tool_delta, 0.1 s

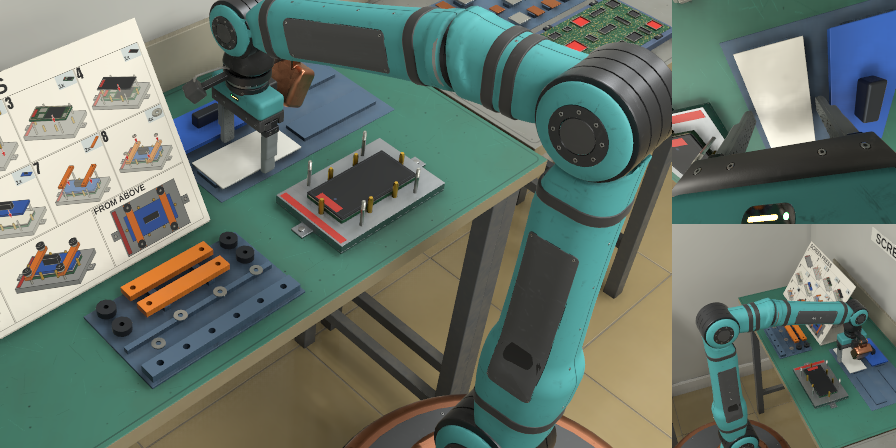R -74 964 1192, 0 100 0, -69 0 72, 84. Camera 984, 4 68 73, 100 -6 0

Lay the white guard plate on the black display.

R500500502500500500500
